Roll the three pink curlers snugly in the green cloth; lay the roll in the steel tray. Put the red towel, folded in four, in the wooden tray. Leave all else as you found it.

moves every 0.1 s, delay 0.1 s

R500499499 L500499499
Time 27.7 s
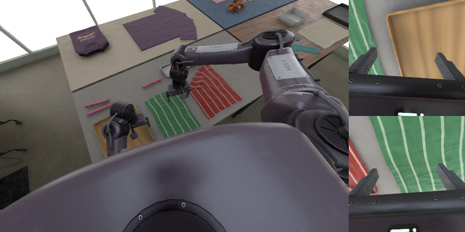C565 R506657349500600500405500470110e570559326 L450653299500600500405500470110e454621212 E482566

E508492
E526476
E542462
E542462
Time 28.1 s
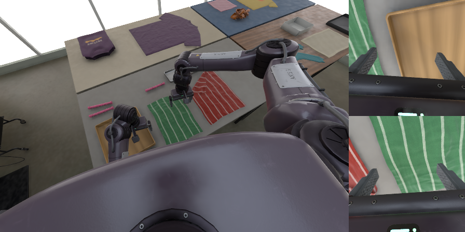C561 R516658346500600500402500478110e577561318 L456655302500600500402500478110e452623215 E487561

hold
hold
hold
L499500499
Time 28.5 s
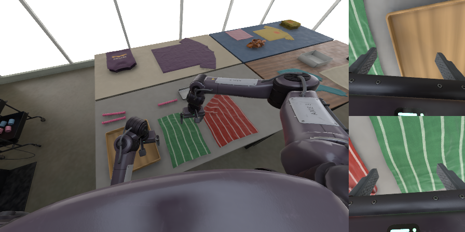C556 R527660343500600500401500487110e585562309 L463656304500600500401500487110e450624218 E492556

hold
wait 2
B502499501
B509496506
B519491513
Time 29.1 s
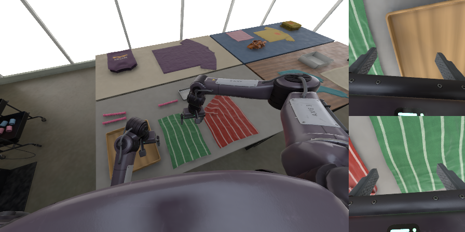C556 R527660343500600500401500487110e586562311 L463656305500600500401500487110e451624219 E492556

B529485520
L501501503 B538481525
B543479529
B546479530
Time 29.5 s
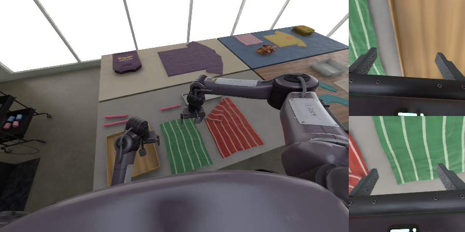C556 R526660343500600500401500487110e585562310 L463657305500600500401500487110e450624219 E492556

B545479530
B542481529
B536483525
B528486519
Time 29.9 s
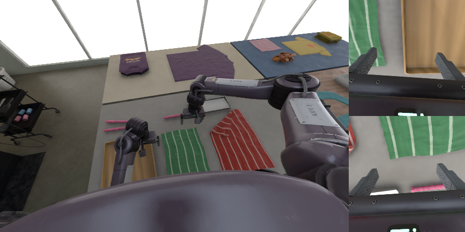C556 R526660342500600499401500487110e585562308 L463656303500600500401500487110e450624217 E492556

B519491513
B509496506
hold
hold
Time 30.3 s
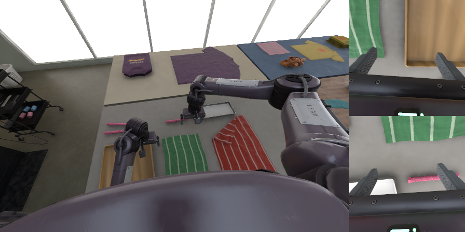C556 R526660342500600500401500487110e585562308 L463656303500600500401500487110e450624216 E492556

hold
hold
hold
hold
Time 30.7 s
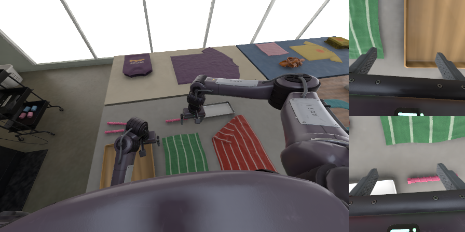C556 R527660343500600500401500487110e585562309 L463656304500600500401500487110e450624218 E492556

hold
hold
hold
hold
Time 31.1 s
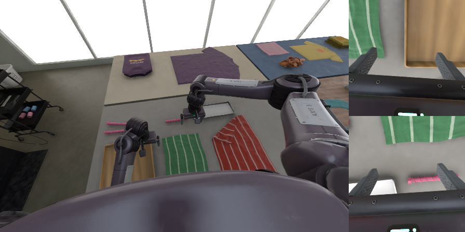C556 R527660343500600500401500487110e585562309 L463656304500600500401500487110e450624218 E492556

L500500501
L501499505502502500500
L502497510504504501500
L503496517506506502500
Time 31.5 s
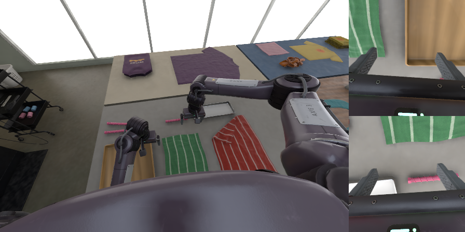C556 R527660343500600500401500487110e585562309 L463656306499600503400499490110e449625219 E492556

L506495524509508502500
L508494529511511502500
L510492533512514503500
L512490537514515503500
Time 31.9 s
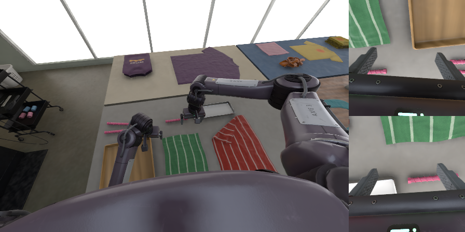C556 R527660343500600500401500487110e585562309 L467653319497598518400496506110e444625227 E492556

L514489539515517504500
L515487541515519504500
L515487541515521505500
L515487540514523506500e478491537
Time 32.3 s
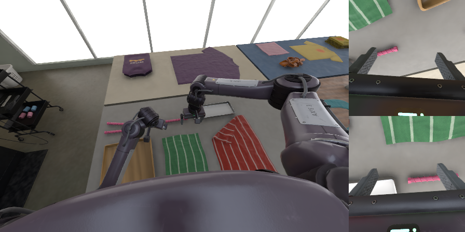C556 R527660343500600500401500487110e585562309 L474649337499592540407485532110e434624240 E492556

L514488538513524507500e477487540
L511490535512524507500e473483539
L505493532510524508500e471479538
L501493528507524508500e473474538
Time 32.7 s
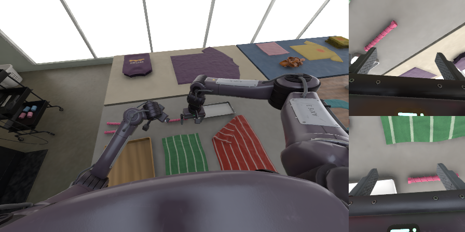C556 R527660342500600500401500487110e585562309 L479645353506584555426467559110e423617257 E492556

L499493523505523509500e475470537
L497493519503521510500e477467536
L493496516501520511500e480465534
L493503509497522512500e485463532
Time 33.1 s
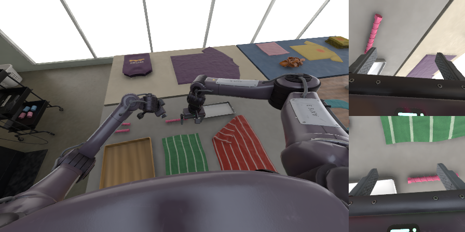C556 R527660342500600500401500487110e586562309 L478643363512582556455454577110e413603272 E492556

L496514500494523513500e490463530
L493520494491522514500e494464528
L481521493490520514500e496464525
L468517494489516515500e497463522
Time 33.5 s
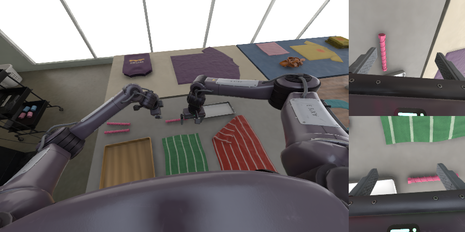C556 R527660342500600500401500487110e586562309 L473650362510590542493459591110e409587284 E492556

L456513496489512515500e498462519
L447507497489509514500e498463516
L441500498489506514500e498464513
L438493498489503513500e500467511
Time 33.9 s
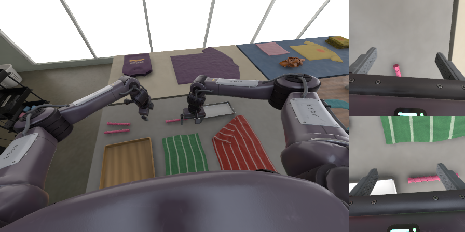C556 R527660342500600500401500487110e586562308 L451654361494596526514476596110e406571290 E492556

L438487499490500512500e501467509
L439483498492498511500e501469507
L443478498493497510500e501472504
L447476497494496508500e501476503
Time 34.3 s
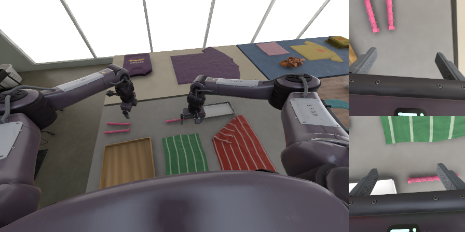C556 R527660342500600500401500487110e586562308 L425648361477597513515491598110e405557292 E492556

L452476496495495507500e502479503
L459478496496495506500e503482502
L467479496497496505500e505486503
L474482496498496504500e504489502
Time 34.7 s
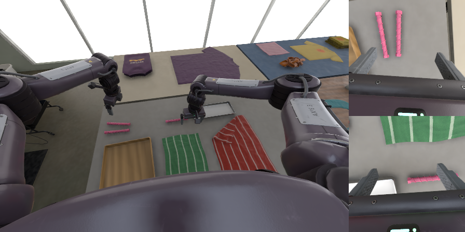C556 R527660342500600500401500487110e586562308 L406638361468595505509498600110e404548292 E492556

L481487496498497502500e504491501
L488491497499498501500
L495495498
hold
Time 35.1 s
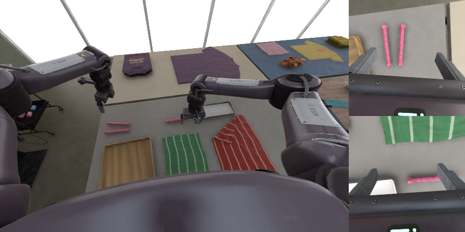C556 R527659342500600500401500487110e586562308 L400633360466594502506500600110e404544292 E492556

L501499498
hold
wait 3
L501499497
hold
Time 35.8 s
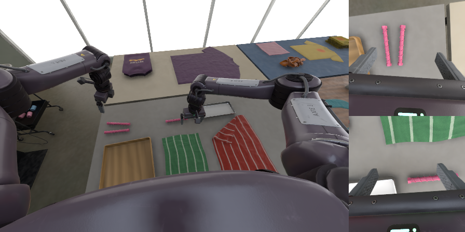C556 R527659342500600500401500487110e586562308 L400633360466594502506500600110e404544291 E492556

hold
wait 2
R499499500500497500500
R498499502500493500500
R497499505499489500500
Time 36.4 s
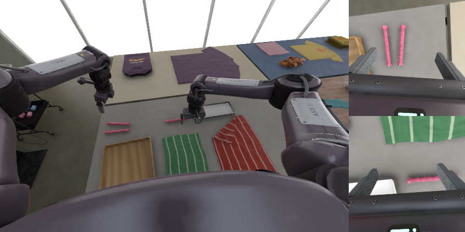C556 R526659343500600500401500484110e585561309 L400633360466594502506500600110e403544291 E492556

R496498507499485500500
R494497509499481500500
R492496511499478500500
R492495513499475500500
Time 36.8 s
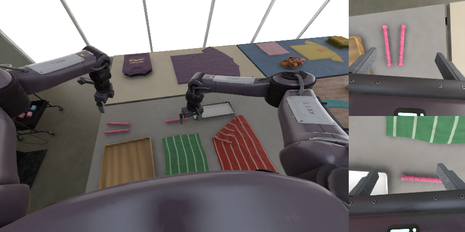C556 R524659346500600498408499460110e580560311 L400633360466594502506500600110e404544291 E492556

R491494514500472500500
R490493516500470501500
R489491517500469501500
R489490517500469500500
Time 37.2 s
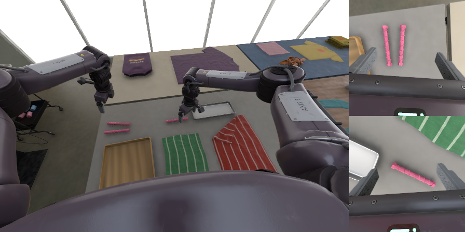C556 R520656354501600497434498425110e572557314 L400633360466594502506500600110e404544291 E492556

R488489517500469501500
R488488516500470501500
R489488516501471501500
R490488514502474501500
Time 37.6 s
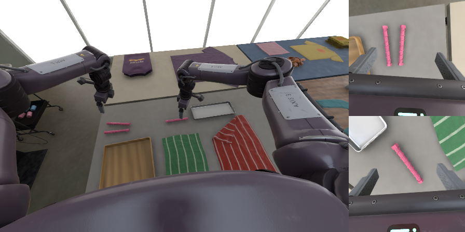C556 R515651362501600497474498403110e563553316 L401633360466594502506500600110e404544291 E492556

R491488512502477501500
R493489510501480501500
R494491508501484501500
R496493505501489500500
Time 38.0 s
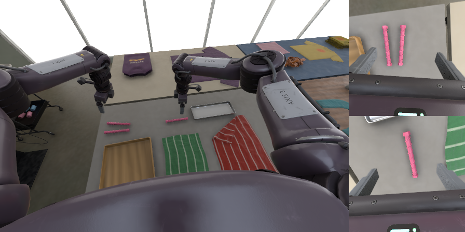C556 R511647367500600499508499400110e558550316 L401633360466594502506500600110e404544291 E492556

R498496502501494500500
R500498500
hold
R502499499500500500500
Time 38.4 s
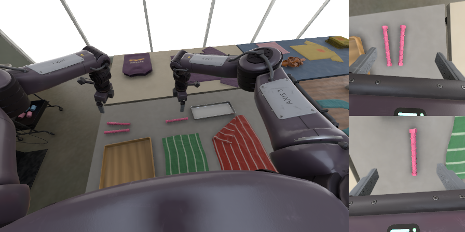C556 R510645369500600500516500401110e557549316 L401633360466594502506500600110e404544291 E492556

hold
hold
R501503498 L501502498
R501510498e495515500 L501509498e506513504
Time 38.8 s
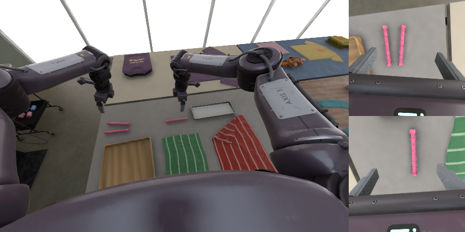C556 R510646369500600500516500401110e556549316 L401633360466594502506500600110e404544291 E492556

R501518498e495524500 L501517498e506522504
R501524498e495528500 L501523498e505527504
R500526499e494527500 L501526499e506527504
R501524498e494525500 L500524498e506526504
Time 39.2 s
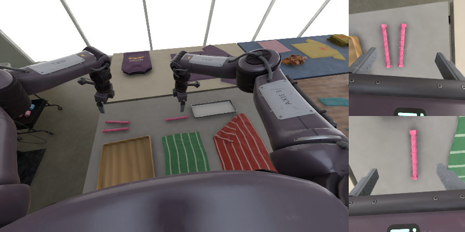C556 R510647369500600500516500401110e556552316 L401635360466594502506500600110e404547292 E492556

R501521498e495524500 L500521498e505525503
R501520498e495524500 L501520498e505525503
R501520498e495524500 L501520498e505524503
R501515499e496521500 L501515498e505521503
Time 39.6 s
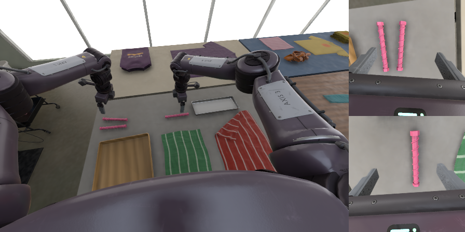C556 R510647369500600500516500401110e556552317 L401635360466594502506500600110e404546292 E492556

R501507499 L501507499e505512503
Le504507503
hold
hold
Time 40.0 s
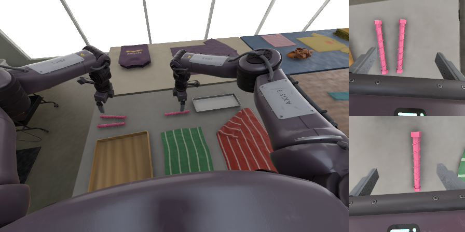C556 R510646369500600500516500401110e556550316 L401633360466594502506500600110e404545291 E492556

hold
R497508491500500500460 L500512496500500501460e507501504
R493516483500501500460 L499525493500500501460e507507505
R492522481500501500460 L498530492500500500460e505514504
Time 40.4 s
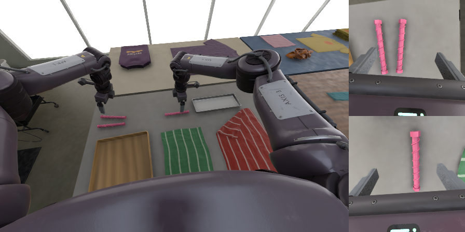C556 R508648367500600500516500401110e557552317 L400638359466594502506500600110e404545292 E492556

R493524484500501500500 L497532492
R496523489500501500460 L498533492500500500460
R499518495500501500460 L499532493500500501460
R501513498500500500470 L500526496500500501461
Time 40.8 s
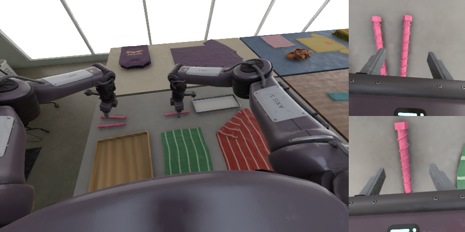C556 R506659361500600500514500401070e555558316 L399653356466594501505501600064e405554292 E492556

R502509499 L500519498
R501504499 L501513498
L501509498
hold
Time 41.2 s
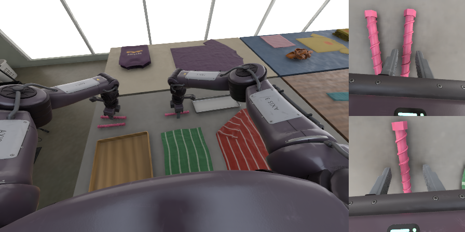C556 R506663361501600500514500401046e554560316 L399661356465594501505501600032e407558293 E492556

R501499498
L501499499
hold
hold
L501499498
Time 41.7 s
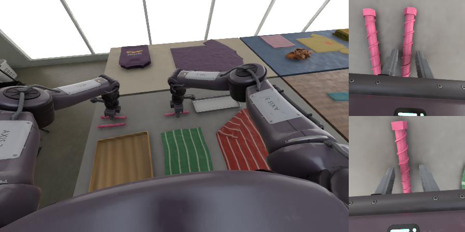C556 R506663361501600500514500401046e554560316 L399662356465594501505501600032e407558293 E492556

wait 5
R502499498
hold
hold
R501499498
hold
hold
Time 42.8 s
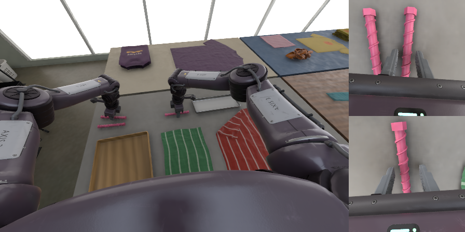C556 R506663361500600500514500401046e555559316 L399662356465594501505501600032e407558293 E492556

L501501498
L501502498
L501503499
L500503499
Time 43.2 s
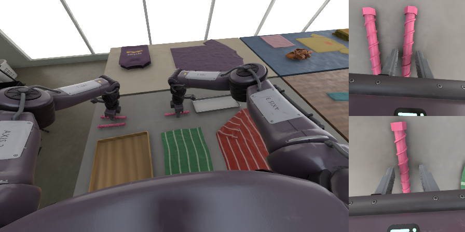C556 R506663361501600500514500401046e555559316 L399663356465594501505501600032e407559293 E492556

L501503498
L501503499
L501503499
L501499499
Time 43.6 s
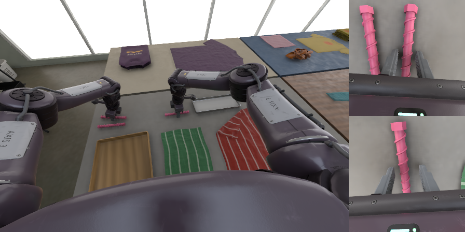C556 R506663361500600500514500401046e555559316 L399665356465594501505500600032e408560294 E492556

hold
hold
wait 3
L500498498
R501503499 L500497498
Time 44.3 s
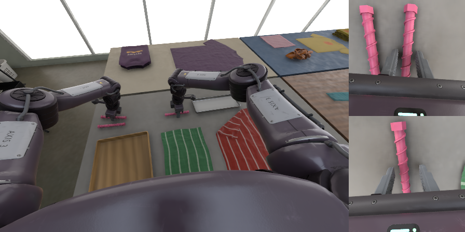C556 R506663361501600500514500401046e555559316 L399665356465594501505501600032e408560293 E492556

R502506499 L500496498
R502505499
hold
hold
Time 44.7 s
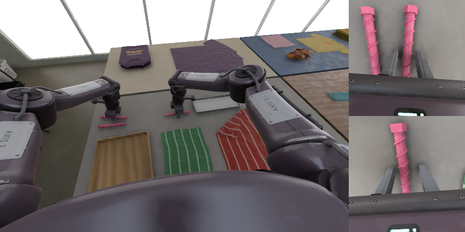C556 R506665361501600500514500401046e554561316 L399664356465594501505501600032e408560293 E492556

R500499499500500500472 L501499499500500500486
hold
R501499498
hold
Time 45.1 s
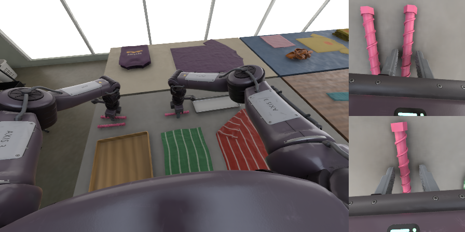C556 R506665361501600499514499401040e554561316 L399664356465594501505501600032e408560293 E492556

hold
hold
hold
R501499499500500500495 L500498498501500500495
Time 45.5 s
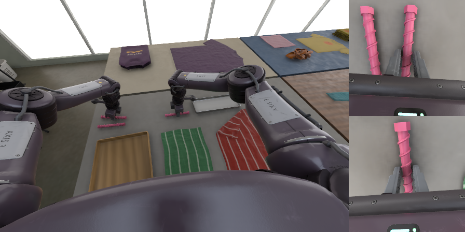C556 R506665361501600499514499401022e554561316 L399664356465594501505501600022e408560293 E492556

hold
hold
hold
R503486497 L501488498
